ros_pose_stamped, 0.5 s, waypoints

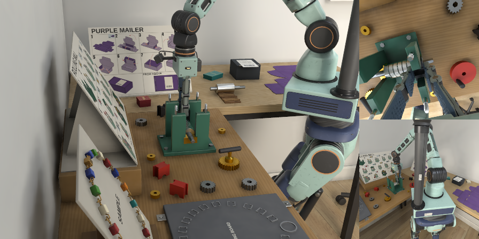R 394 285 111, 0 -1 -100, 60 -80 1, 23. Base. Camera -116 1446 633, 37 -83 -41, -91 -42 3
pose: {position: {x: 0.3939, y: 0.2847, z: 0.1111}, orientation: {x: 0.949, y: 0.316, z: -0.001, w: 0.007}}
gripper: {position: 0.0231}
base: {forward: 0.0000, left: 0.0000, turn_left: 0.000}

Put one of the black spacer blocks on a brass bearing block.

pose: {position: {x: 0.3938, y: 0.2851, z: 0.1045}, orientation: {x: 0.949, y: 0.316, z: 0.000, w: 0.007}}
gripper: {position: 0.0333}
base: {forward: -0.0003, left: 0.0001, turn_left: 0.000}
